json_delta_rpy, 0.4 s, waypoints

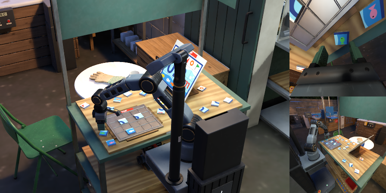R 454 322 79, -1 -1 -100, -86 51 0, 62. Base. Camera -1122 898 1419, 72 -39 -57, -48 -88 -1

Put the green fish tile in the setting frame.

{"arm": {"position": {"x": -2.0, "y": 22.3, "z": -18.4}, "rotation": {"roll": 0.0, "pitch": -0.1, "yaw": -5.1}}, "base": {"forward": 0.2, "left": 0.0, "turn_left": -0.1}}
